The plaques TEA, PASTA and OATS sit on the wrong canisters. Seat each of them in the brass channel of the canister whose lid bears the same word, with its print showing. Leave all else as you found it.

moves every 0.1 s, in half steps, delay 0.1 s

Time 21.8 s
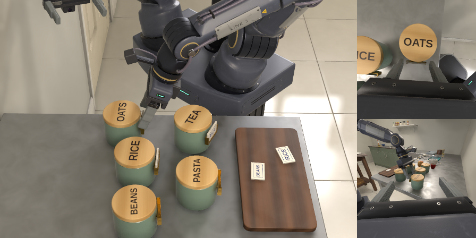C542 R441675542547511412413490452110e452620642 L481710488461592500501500600064e573630513

L500504502e503506492
hold
L502498502500500500460
L502498502500500500460
L500498502500500500460
hold
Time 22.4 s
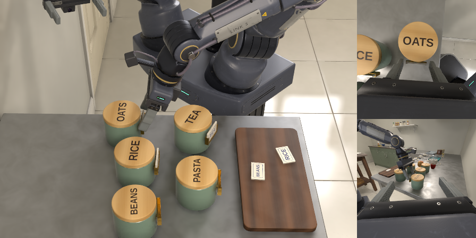C542 R441675543547511412413490452110e452620642 L481711488461592500501500600064e573631512

L500498502500500502460
L502498502500500502460
L502496502500500500490
L502484502500500500490
L500470500500500500490
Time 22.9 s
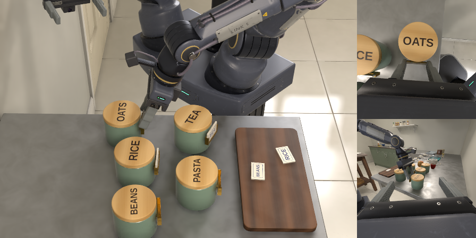C542 R441675542547511412413490452110e452620642 L481710488461592500501500600049e574630513

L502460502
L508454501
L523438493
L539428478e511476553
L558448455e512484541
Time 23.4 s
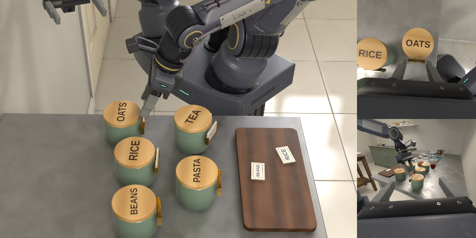C542 R441675542547511412413490452110e452620642 L483698486460592500501500600049e575625523

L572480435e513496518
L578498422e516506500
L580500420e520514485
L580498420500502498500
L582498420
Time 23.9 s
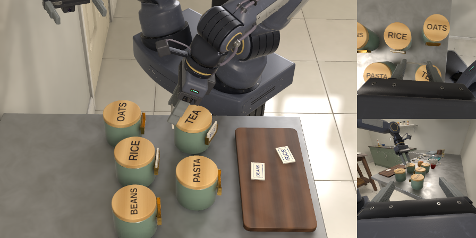C542 R441675542547511412413490452110e452620642 L502693468460592501501500600049e580627523

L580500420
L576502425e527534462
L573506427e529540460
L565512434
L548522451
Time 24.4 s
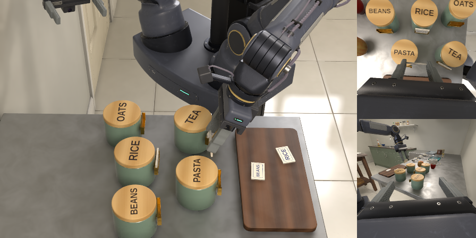C542 R441675542547511412413490452110e452620642 L523695446461592501502500600049e586636513

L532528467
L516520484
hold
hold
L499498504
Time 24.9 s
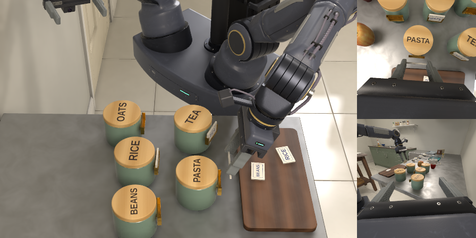C542 R441675542547511412413490452110e452620642 L527699442461592501502500600049e587639510

L499500504500502502500
L490508503499502508500
L484516502500500516500
L480520503501498518500
L482520504500500516500
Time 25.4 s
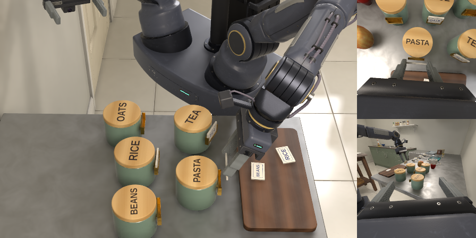C542 R441675542547511412413490452110e452620642 L525701442454589501502500600049e590641509

L491514505
L497512505
L498512502
L500512502
L500512502
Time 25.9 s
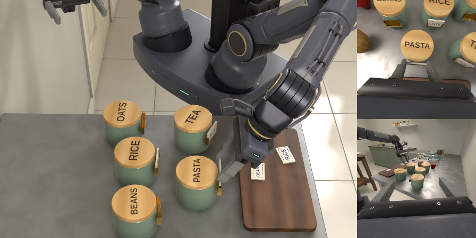C542 R441675542547511412413490452110e452620642 L523706442450586501503500600049e591642508

L502512502e509510495
L500508502e507510495
L500502502500500502500e504504499
hold
hold
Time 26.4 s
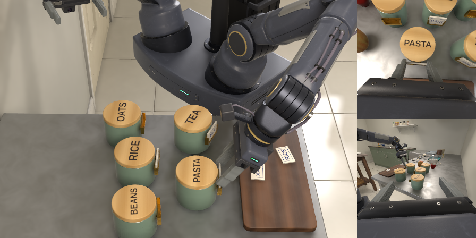C542 R441675542547511412413490452110e452620642 L523708442449586502503500600049e592644508

hold
hold
L500496502
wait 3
L499506504
L499514504
